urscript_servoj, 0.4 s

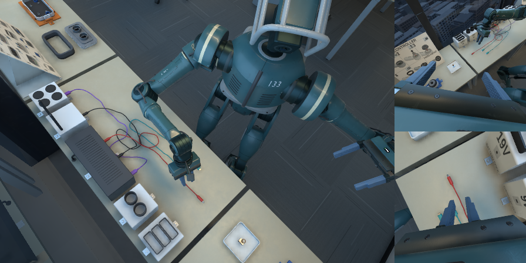R joints 56 30 -58 104 -117 87 2, 477 -61 96, 18 31 -93, 86 -52 0, 25. L joints -11 69 69 122 -59 95 -37, 306 359 403, 57 -60 -56, -82 -45 -36, 110. Torso joints 330. Base. Camera 760 -4 1038, -46 -11 -88, -45 88 12
servoj([0.9706, 0.5257, -1.0181, 1.8149, -2.0484, 1.5114, 0.0435]) # right
rq_move(198) # right
servoj([-0.1850, 1.2018, 1.1974, 2.1245, -1.0248, 1.6542, -0.6458]) # left
rq_move(0) # left
set_torso([0.330])
set_base([0.000, 0.000, 0.0000])

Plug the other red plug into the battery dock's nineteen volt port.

servoj([0.9926, 0.3830, -1.0887, 1.6483, -2.0386, 1.4451, -0.1594]) # right
servoj([-0.1849, 1.2006, 1.1974, 2.1238, -1.0242, 1.6545, -0.6468]) # left
set_base([0.000, 0.000, 0.0001])
